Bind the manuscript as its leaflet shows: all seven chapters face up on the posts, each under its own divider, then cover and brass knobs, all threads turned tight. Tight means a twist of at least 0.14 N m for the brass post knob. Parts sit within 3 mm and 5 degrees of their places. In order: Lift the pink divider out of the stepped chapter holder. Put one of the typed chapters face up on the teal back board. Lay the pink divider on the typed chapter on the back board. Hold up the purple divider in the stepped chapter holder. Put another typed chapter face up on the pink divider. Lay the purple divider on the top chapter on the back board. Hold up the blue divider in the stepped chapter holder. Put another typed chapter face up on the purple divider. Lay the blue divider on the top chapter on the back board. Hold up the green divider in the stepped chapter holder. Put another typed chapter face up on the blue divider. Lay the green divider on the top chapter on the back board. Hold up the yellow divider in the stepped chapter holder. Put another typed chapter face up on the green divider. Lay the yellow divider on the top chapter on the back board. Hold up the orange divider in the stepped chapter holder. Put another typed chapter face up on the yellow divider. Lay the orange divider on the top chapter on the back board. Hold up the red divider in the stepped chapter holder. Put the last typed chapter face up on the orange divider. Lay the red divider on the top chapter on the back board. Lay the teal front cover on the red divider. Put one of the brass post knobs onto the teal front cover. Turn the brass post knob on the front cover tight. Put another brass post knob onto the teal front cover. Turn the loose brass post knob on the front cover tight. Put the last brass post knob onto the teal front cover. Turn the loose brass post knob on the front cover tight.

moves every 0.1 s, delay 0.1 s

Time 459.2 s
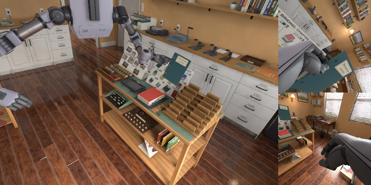C535 R369638409533585541590485459014t515532625i522562625m505561626r489540566l473537560e314588475 L576628557579507439444467424000t515459623i521446625m505447625r488457556l472460550e501608640

L472544507480499521500
L471545508480500521500
L471545508480500521500
L472544508481500521500
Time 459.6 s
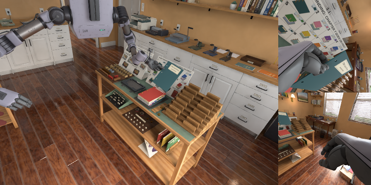C535 R369638409533585541590485460014t515532625i522562625m505561626r489540566l473537560e314588475 L564647560577513437460432438000t515459623i521446625m505447625r488457556l472460550e487610643

L472545507481500522500
L472545508481500522500
L472545508481500522500
L473544509481500522500
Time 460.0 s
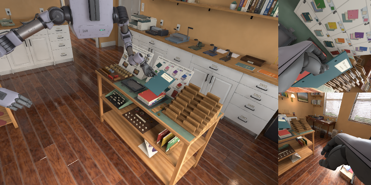C535 R369638409533585541590485460014t515532625i522562625m505561626r489540566l473537560e314588475 L552666564573518434486410460000t514459624i521447625m505447625r488457556l472460550e478607647

L474543508482500521500
L479541507485500517500
L486536504489500511500
L493532502494501506500
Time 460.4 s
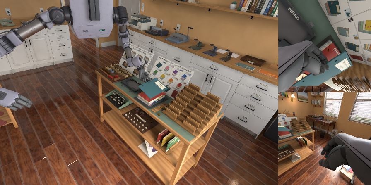C535 R369638410533585541590485460014t515532625i522562625m505561626r489540566l473537560e314588475 L542684566568521430511402482000t514460624i521447625m505447625r488457556l472460550e473606649

L498526501
L500518501500501501500
L500510501
L500504501
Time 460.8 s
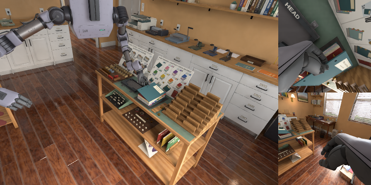C535 R369638409533585541590485459014t515532625i522562625m505561626r489540566l473537560e314588475 L541693566567521429515402485000t514460624i521447625m505447625r488457556l472460550e470611644

hold
hold
hold
L502503500502499502500
L501506500504499504500
